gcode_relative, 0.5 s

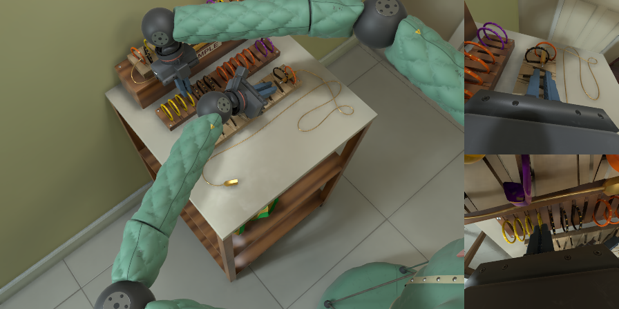R 903 111 62, -26 1 -97, -5 -100 0, 3. L 765 -73 37, -5 -90 -43, -100 5 0, 10. Camera 337 422 1017, 32 -26 -91, -67 -74 -2

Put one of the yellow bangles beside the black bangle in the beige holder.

T1 G91 G1 X-2.9 Y-0.9 Z30.3 A0.0 B0.0 C0.0 S0.5
